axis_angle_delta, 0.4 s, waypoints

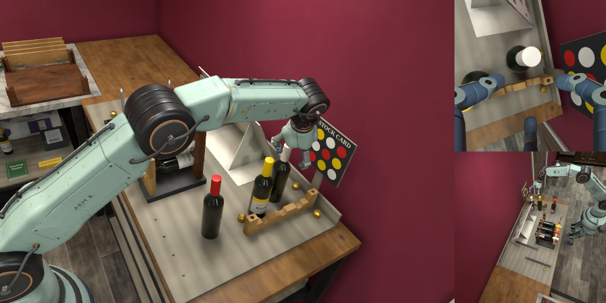R 715 48 271, 32 23 -92, 74 -66 9, 70, tips 0 -43 147, 37 21 146, -37 22 147. Base. Camera 127 -448 868, 44 62 -65, 86 -49 11

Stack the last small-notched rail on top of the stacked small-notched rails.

position: 0.9 -4.0 -5.0; rotation: 0.22 0.19 -0.96 26.3; gripper: 7.0; thumb: 0.0 0.0 0.0; index: 0.0 0.0 0.0; middle: -0.1 0.1 0.0
base: 0.0 0.0 0.0
